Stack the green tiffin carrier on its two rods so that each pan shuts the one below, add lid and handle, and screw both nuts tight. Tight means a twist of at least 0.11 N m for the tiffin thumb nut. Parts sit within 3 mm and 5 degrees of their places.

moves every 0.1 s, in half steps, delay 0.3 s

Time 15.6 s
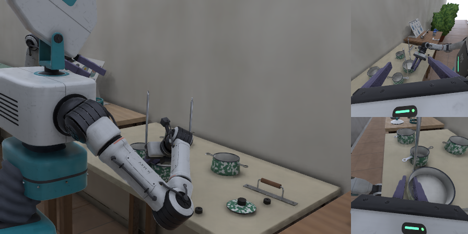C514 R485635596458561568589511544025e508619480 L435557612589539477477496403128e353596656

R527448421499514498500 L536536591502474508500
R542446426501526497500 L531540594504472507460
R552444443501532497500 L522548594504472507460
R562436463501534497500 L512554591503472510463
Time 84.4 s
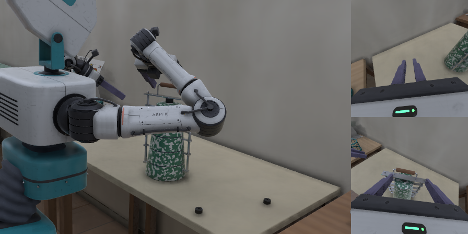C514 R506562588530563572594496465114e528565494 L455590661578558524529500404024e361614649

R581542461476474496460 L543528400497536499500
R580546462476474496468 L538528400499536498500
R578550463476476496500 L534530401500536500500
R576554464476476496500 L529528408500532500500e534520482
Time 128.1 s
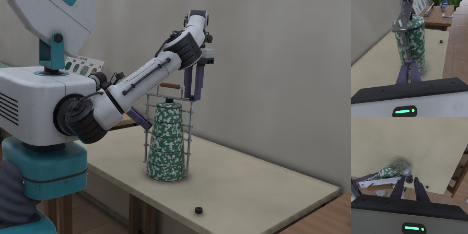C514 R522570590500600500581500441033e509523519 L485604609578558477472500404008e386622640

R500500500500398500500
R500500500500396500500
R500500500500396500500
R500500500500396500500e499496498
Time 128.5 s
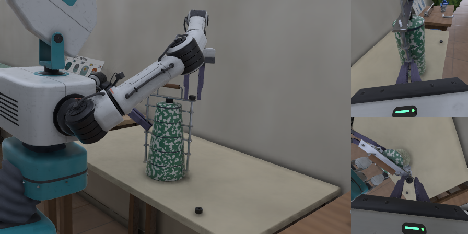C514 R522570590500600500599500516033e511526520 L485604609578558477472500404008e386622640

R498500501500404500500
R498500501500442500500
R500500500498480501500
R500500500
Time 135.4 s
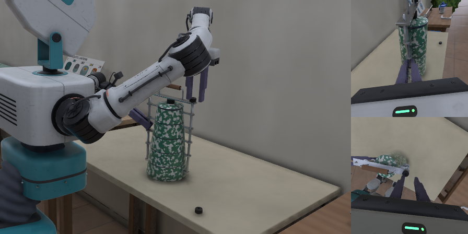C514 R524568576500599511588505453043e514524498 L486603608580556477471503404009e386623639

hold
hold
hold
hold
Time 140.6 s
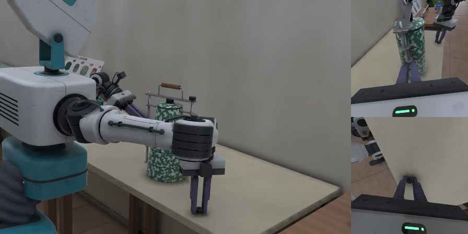C514 R529645527500600500597500523022e516564454 L487603608577557471465500406008e387622640

R500466500
R500448500
R498434501
R500434500
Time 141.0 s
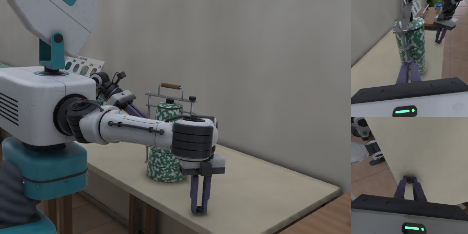C514 R529642527500600500597500523022e515563453 L487603608577557472465500406008e387622640

R500444500
R500468500
hold
hold
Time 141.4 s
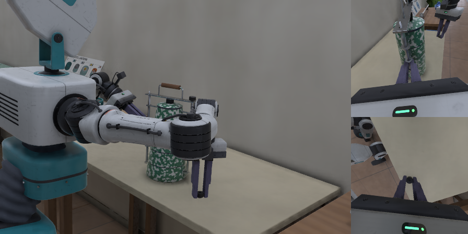C514 R529628527501600500597499523022e515562453 L487603608577557472465500406008e387622640

hold
hold
hold
hold
R481476519500496500500e507480515
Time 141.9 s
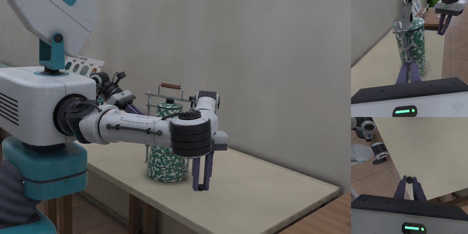C514 R529626527500600500597500523022e515561453 L487603608577557472465500406008e387622640

R462448537500492500500
R453432547500490500500
R449428551501488502500
R447426555501488502500
R444426555501488502500e509440558
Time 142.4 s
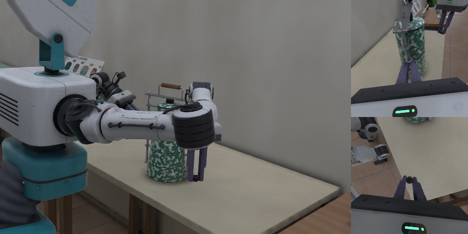C514 R524618532501600500596499527022e516557456 L487603608577557472465500406008e387622640

R446428554500488500500
R446428554500488500500
R446426554499488503500
R447426555501488502500
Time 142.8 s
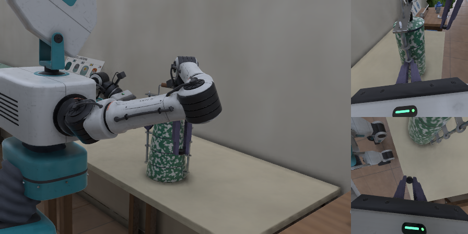C514 R510600545501600500593499537022e519542471 L487603608577557472465500406008e387622640

R448428557501486502500e483444564
R449430559501486502500
R453434566500488500500
R455438573500488500500
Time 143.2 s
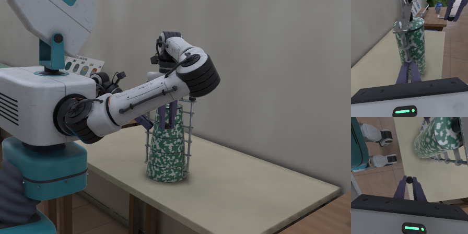C514 R498583557500600500589500546022e517530486 L487603608577557472465500406008e387622640

R461448582500488500500
R469456588503488501500e465470586
R478466595503488501500e462478588
R485476600502488499500e460490592
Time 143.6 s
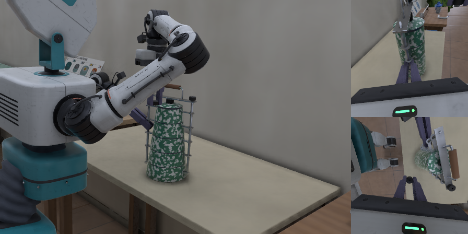C514 R488570573500600499584501554022e511520505 L487603608577557472466500406008e387622640

R493490605502488499500e459502595
R500500600502490499500e458510590
R503510582
R503516559503498498500
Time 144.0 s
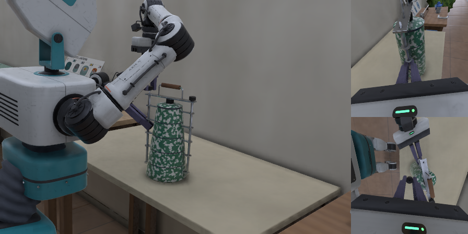C514 R484564595499600499579501562022e501518526 L487603608577557472466500406008e387622640

R504512530
hold
R503502501
hold
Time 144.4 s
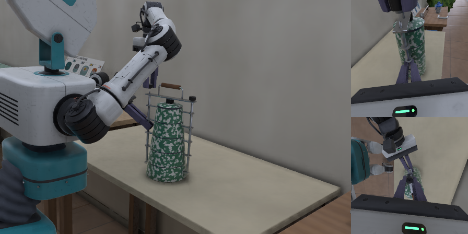C514 R483566608500600499577501564022e496520537 L487603608577557472465500406008e387622640

hold
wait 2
R500504500
R499508498
R499508498
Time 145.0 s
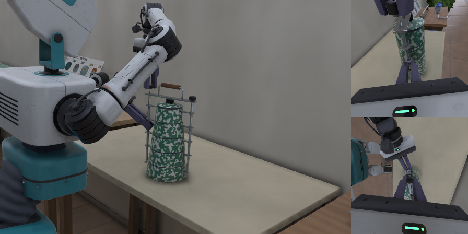C514 R484566609500600500577500564022e496521538 L487603608577557472465500406008e387622640

R500508500
R500508500
R500508500
R500508500
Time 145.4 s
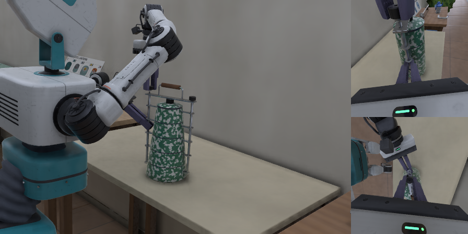C514 R484568609500600500577500564022e496521537 L487603608577557472465500406008e387622640

R500510500
hold
hold
hold
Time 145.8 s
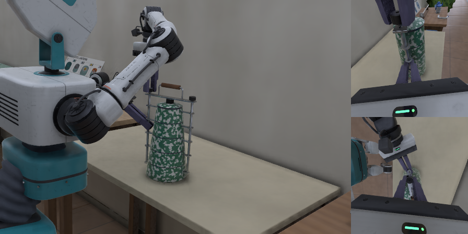C514 R483570609500600500577500564022e497522537 L487603608577557472465500406008e387622640

R500504500500544500500
R500504500500588500500
R500504500500602500500
R502502499500604500500e481480492
R500502500500604500500
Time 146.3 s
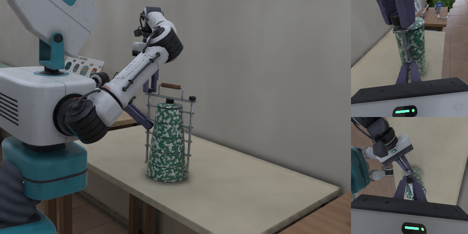C514 R483570609500600500593500536022e496520537 L487603608577557471465500406008e387622640

R500502500500604500500
R502502499500604500500
R502502499500604500500
R502502499500602500500e478478495
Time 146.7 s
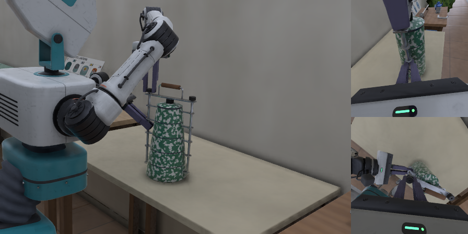C514 R483570609500600500591500459022e492516535 L487603608577557472465500406008e387622640

R503502501500602500500
R502502499500604500500
R502502499500604500500
R503502501500602500500
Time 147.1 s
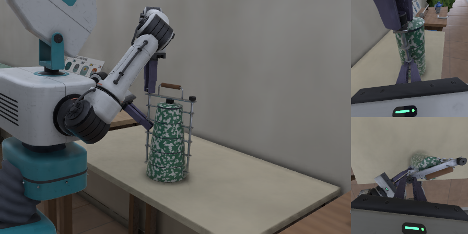C514 R483570609500600500535500406022e488512534 L487603608577557472465500406008e387622640

R503502501500602500500
R502502499500604500500
R502502499499598498514e484492500
R502502499499564498512
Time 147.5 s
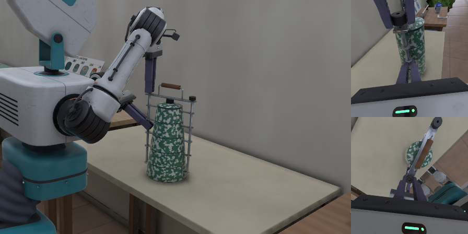C514 R483570609500600500467500406022e485510534 L487603608577557471465500406008e387622640

R502502499500528500500
hold
hold
hold
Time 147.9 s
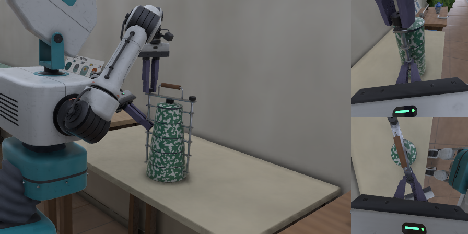C514 R483570609500600500419500441022e481508533 L487603608577557472465500406008e387622640

R500500500500500500500
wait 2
R498500501500454500500
R498500501500408500500
R500500500500394500500
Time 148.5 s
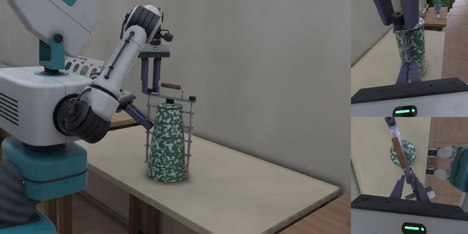C514 R484570608500600500419500442034e481508533 L487603608577557471465500406008e387622640

R502498499500394500500
R500500500500394500500e520514502
R500500500500394500500
R500500500500394500500
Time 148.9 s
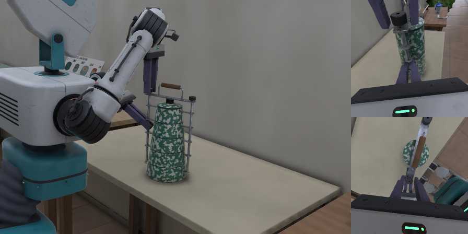C514 R484570608500600500481500402034e487512534 L487603608577557471465500406008e387622640

R500500500500394500500
R500502500500394500500
R500500500500394500500
R500500500500394500500e514514503
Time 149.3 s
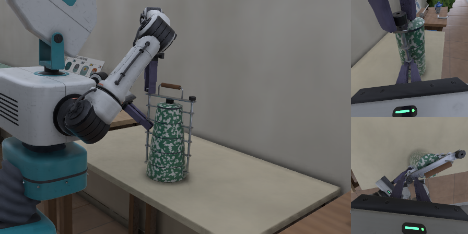C514 R484570609500600500558500419034e492515535 L487603608577557472465500406008e387622640

R500500500500394500500
R498500501500394500500
R500502500500394500500
R500500500500394500500
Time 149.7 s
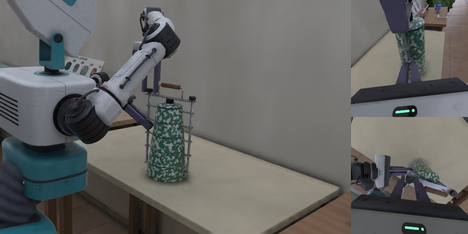C514 R484570608500600500597500477034e495518536 L487603608577557471465500406008e387622640

R500500500500394500500
R500500500500394500500e508514505
R500500500500392500500
R500500500500392500500e506510506
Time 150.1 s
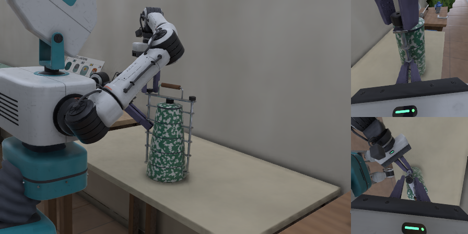C514 R484570609500600500583500555034e498523537 L487603608577557471465500406008e387622640

R500502500500402500500e498498501
R500500500500440500500
R500500500500480500500
R500500500
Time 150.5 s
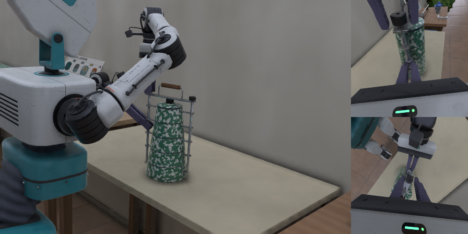C514 R484570609500600500509500600034e499525538 L487603608577557472465500406008e387622640

R500500500500500500466
hold
hold
hold
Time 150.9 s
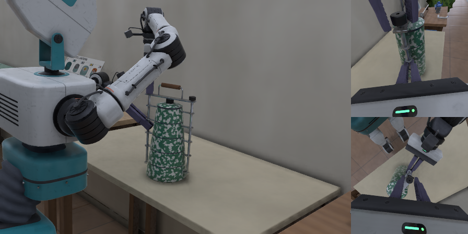C514 R484570609500600500499500600034e499525538 L487603608577557472465500406008e387622640

R500500500500508500500
R500500500500544500500
R500500500500584500500
R500500500500602500500
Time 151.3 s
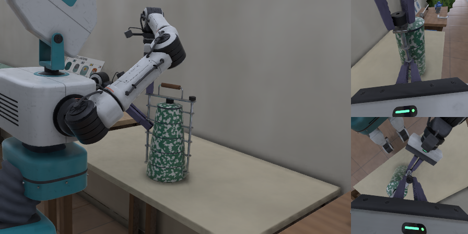C514 R484570609500600500500500600022e499525538 L487603608577557472465500406008e387622640

R500500500500604500500e485478495
R500500500500604500500
R500500500500604500500
R501500502500604500500
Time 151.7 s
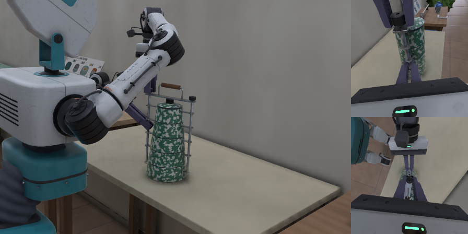C514 R484570608500600500567500575022e497522537 L487603608577557472465500406008e387622640

R501500502500604500500e484480496
R501500502500604500500
R501500502500604500500
R501500502500604500500
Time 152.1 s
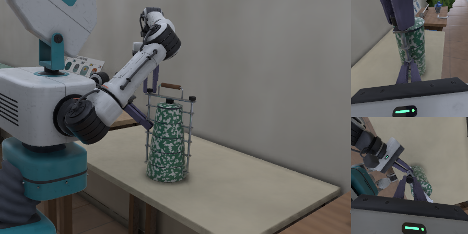C514 R483570608500600500600500504022e494518536 L487603608577557472465500406008e387622640

R503500501500604500500e476478496
R503500501500604500500
R503500501499604498500
R502500499499604498500
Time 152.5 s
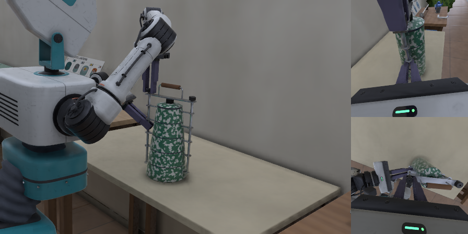C514 R483570609499600500573500431022e490514535 L487603608577557472465500406008e387622640

R502500499499606498500
R502500499499604498500
R502500499499604498500
R502500499499604498500e481490500
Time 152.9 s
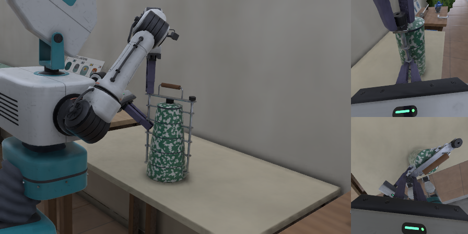C514 R483570609499600500511500401022e487511534 L487603608577557472465500406008e387622640

R502500499499598498515
R502500499499564498511e494498501
R502500499499528498500
hold
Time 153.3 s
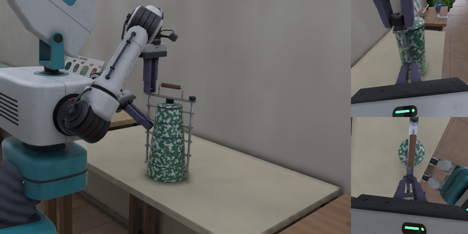C514 R483570609499600500437500423022e482508533 L487603608577557472465500406008e387622640

R498500501500502500500
hold
hold
hold
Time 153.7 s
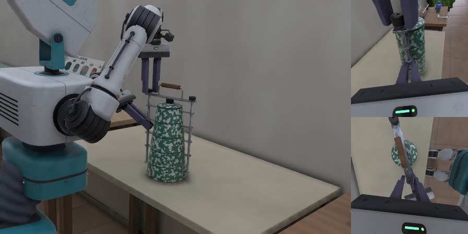C514 R484570609500600500421500438033e481508534 L487603608577557472465500406008e387622640

hold
R499500498500454500500
R499500498500410500500
R502500499500396500500
R500500500500394500500
R500500500500394500500
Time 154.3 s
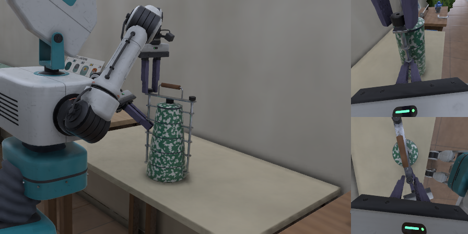C514 R483570609500600500431500428033e482508533 L487603608577557472465500406008e387622640

R500500500500396500500e516516504
R500500500500396500500
R500500500500394500500
R500500500500394500500
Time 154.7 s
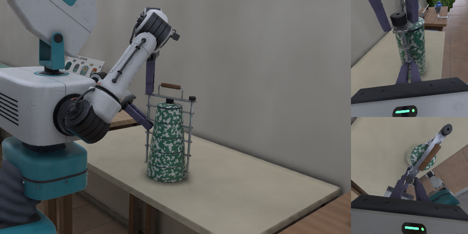C514 R484570609500600500504500400033e489513534 L487603608577557472465500406008e387622640

R500500500500396500500
R500500500500396500500
R500500500500394500500e512512504
R500500500500394500500
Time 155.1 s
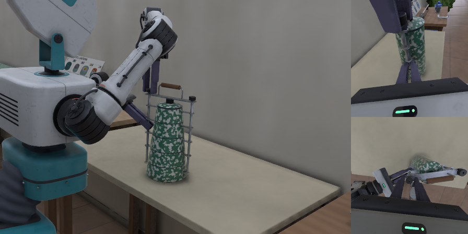C514 R484570609500600500575500434033e493517535 L487603608577557472465500406008e387622640

R500500500500396500500
R500502500500396500500
R500500500500394500500
R500500500500394500500
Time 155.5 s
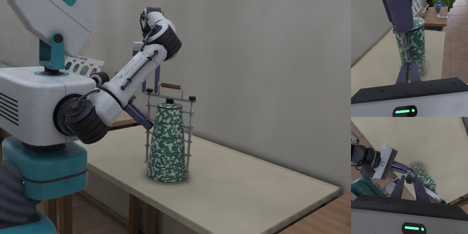C514 R484570609500600500598500519033e497521537 L487603608577557472465500406008e387622640

R500500500500396500500
R500500500500396500500e504508502
R499500498500402500500e496494498
R500498500500438500500
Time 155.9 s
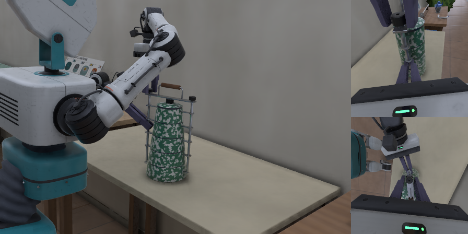C514 R484570609500600500554500584033e500526539 L487603608577557472465500406008e387622640

hold
hold
R499500498500500500467
hold
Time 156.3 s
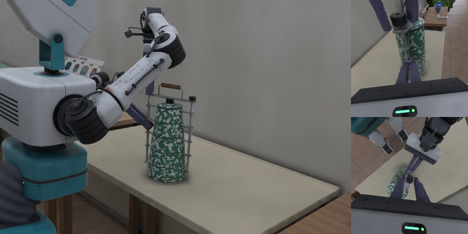C514 R484570609500600500499500600033e499525539 L487603608577557472465500406008e387622640

R500500500
hold
hold
hold
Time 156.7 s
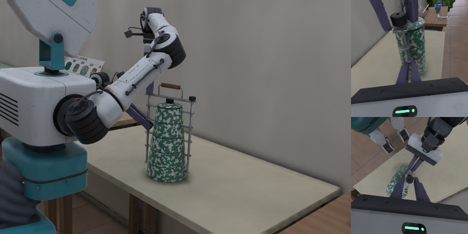C514 R484570608500600500499500600033e499525538 L487603608577557472465500406008e387622640

R500500500500508500500
R500500500500546500500
R500500500500584500500
R500500500500600500500e487480494
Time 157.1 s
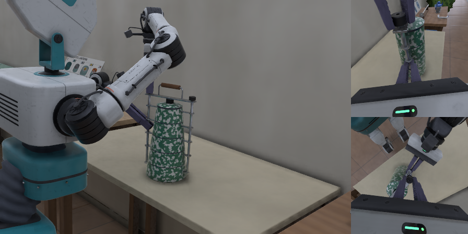C514 R484570609500600500499500600022e499525538 L487603608577557472465500406008e387622640

R500500500500604500500
R500500500500604500500
R500500500500604500500
R500500500500604500500
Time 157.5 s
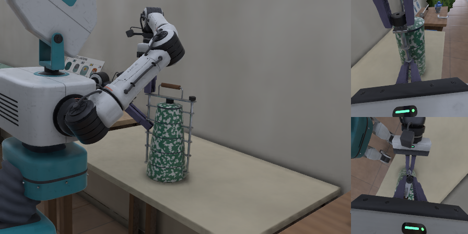C514 R484570609500600500550500586022e498523537 L487603608577557472465500406008e387622640

R501500502500604500500e483478494
R501500502500604500500
R501500502500604500500
R503500501500604500500
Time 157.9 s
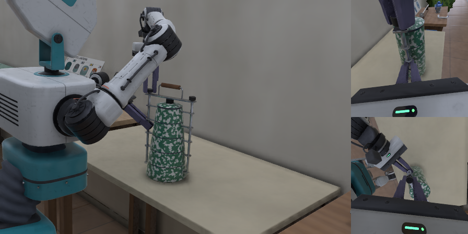C514 R483570608500600500599500514022e494518536 L487603608577557472465500406008e387622640

R503500501500604500500e476480496
R503500501500604500500
R503500501499606498500
R503500501499606498500
